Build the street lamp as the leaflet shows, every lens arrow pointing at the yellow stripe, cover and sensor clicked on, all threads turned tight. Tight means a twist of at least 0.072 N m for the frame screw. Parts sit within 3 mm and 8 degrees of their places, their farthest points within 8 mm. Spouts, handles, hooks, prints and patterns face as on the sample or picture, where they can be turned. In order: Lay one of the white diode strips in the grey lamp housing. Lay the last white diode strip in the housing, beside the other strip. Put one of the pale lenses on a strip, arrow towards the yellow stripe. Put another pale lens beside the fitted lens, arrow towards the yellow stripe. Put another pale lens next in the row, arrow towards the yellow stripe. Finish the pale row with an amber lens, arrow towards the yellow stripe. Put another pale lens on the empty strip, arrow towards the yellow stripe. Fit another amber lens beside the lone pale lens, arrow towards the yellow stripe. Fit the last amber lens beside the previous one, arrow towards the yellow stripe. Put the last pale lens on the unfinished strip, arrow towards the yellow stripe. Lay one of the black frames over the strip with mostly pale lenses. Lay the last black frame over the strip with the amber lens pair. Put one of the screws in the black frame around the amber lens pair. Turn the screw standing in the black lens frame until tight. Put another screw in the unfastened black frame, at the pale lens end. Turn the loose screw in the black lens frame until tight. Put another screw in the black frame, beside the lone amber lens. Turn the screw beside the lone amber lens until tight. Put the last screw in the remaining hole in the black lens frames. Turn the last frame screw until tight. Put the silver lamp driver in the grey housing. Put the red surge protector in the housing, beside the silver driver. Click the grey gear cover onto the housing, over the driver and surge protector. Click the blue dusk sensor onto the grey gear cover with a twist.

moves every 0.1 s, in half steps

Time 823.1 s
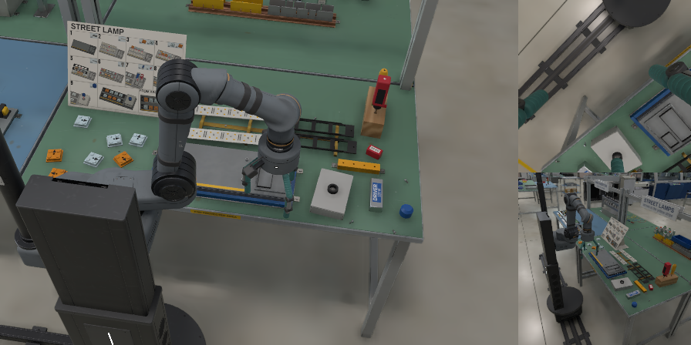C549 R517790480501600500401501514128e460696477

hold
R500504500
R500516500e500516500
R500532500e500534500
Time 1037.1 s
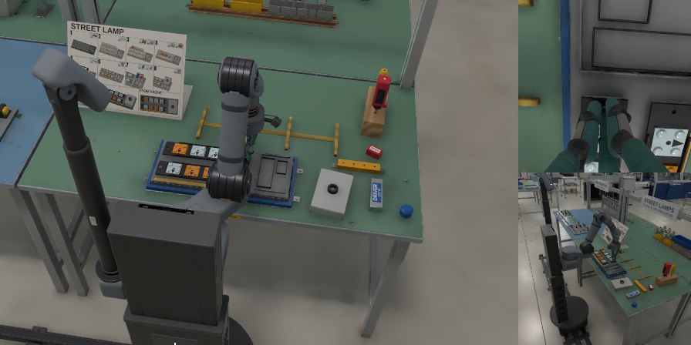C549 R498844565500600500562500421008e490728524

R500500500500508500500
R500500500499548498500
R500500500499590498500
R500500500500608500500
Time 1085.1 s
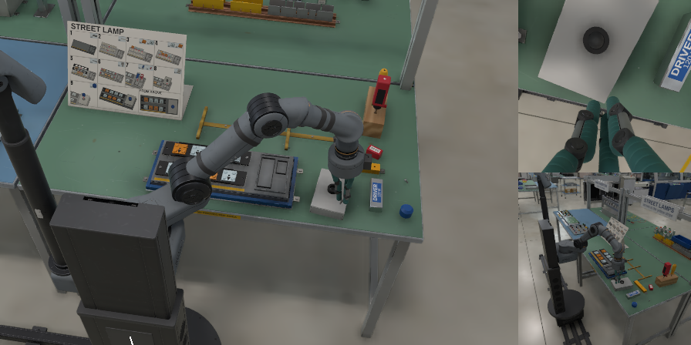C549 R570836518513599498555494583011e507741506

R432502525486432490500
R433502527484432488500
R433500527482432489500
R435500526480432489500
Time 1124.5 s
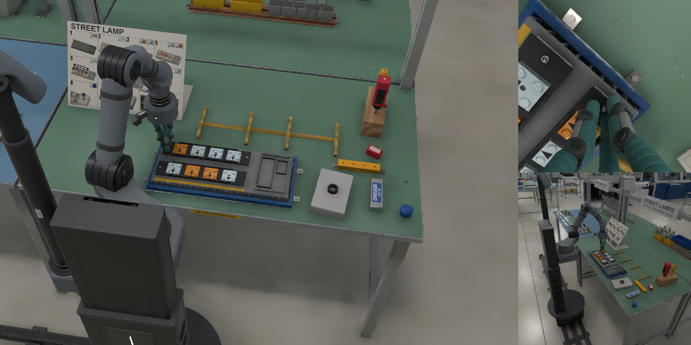C549 R431844575501600501401501512012e416730534

R501500502498384501500
R500500500498386501500
R500500500498386501500
R500500500501384502500
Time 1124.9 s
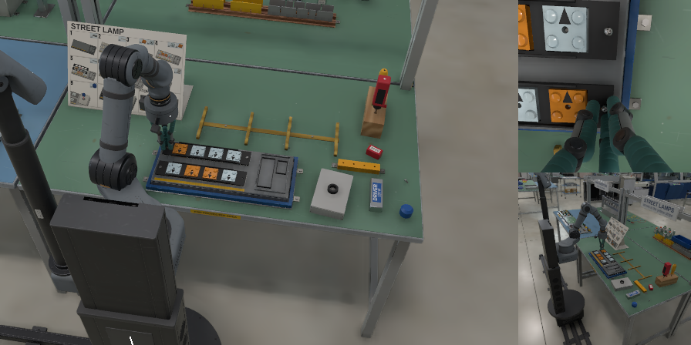C549 R432844575501600500427501432012e417729534

R500500500501384502500
R501500497498384501500
R500500500498384501500
R500500500500384500500
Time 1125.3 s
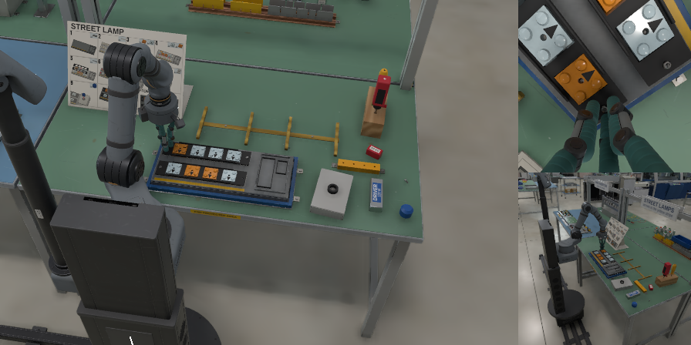C549 R431844575501600500506500400012e420728534

R500500500500386500500
R500500500498386501500e505498503
R500500500498414501500
R500500500500460500500
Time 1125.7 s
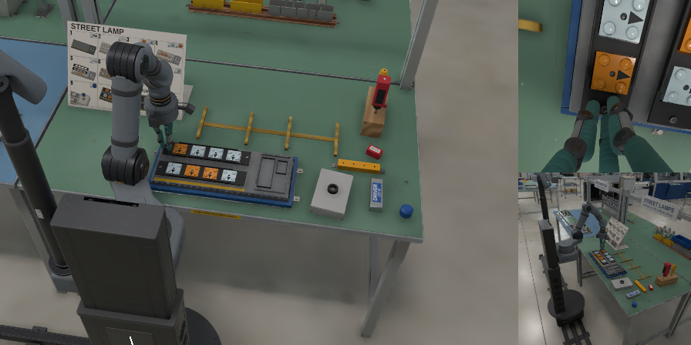C549 R431844575501600500574499433012e421728535

hold
hold
R500500500500502500488
hold
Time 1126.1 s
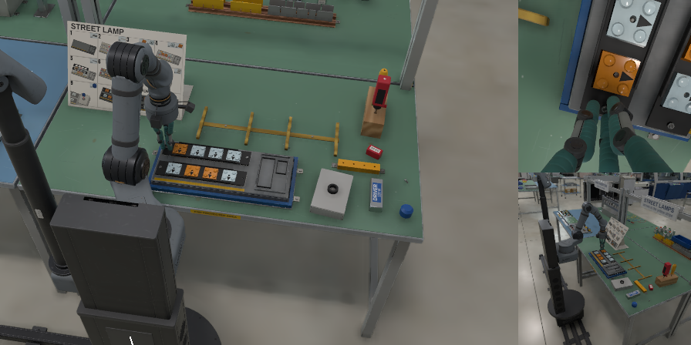C549 R432844575501600501577500436012e421728535

R500500500500500500500
hold
hold
hold
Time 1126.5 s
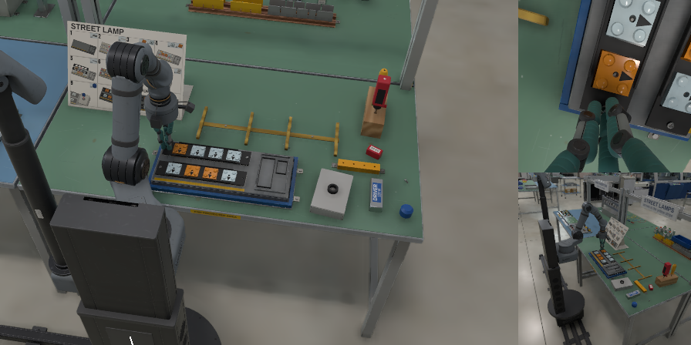C549 R432844575501600500577500436008e421728535

hold
R500500500500530500500
R500500500500576500500
R500500500502606499500
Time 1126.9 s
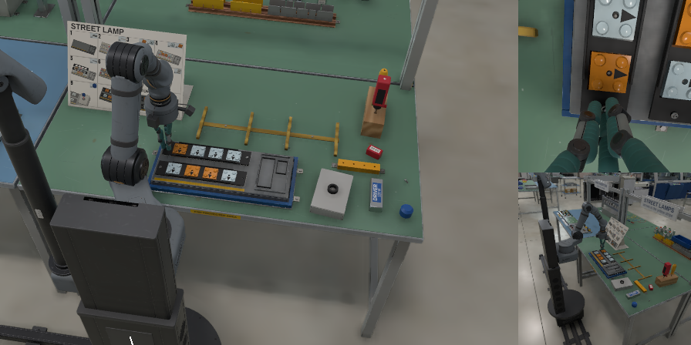C549 R432844575501600500557500418007e421728535

R500500500502614499500
R500500500500616500500
R500500500500616500500
R500500500500616500500
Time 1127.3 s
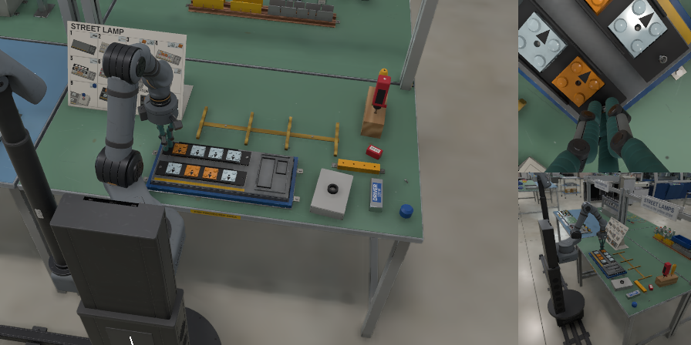C549 R432844575501600500475501403007e419728534

R500500500502616499500
R500500500502614499500
R500500500500616500500
R500500500500616500500
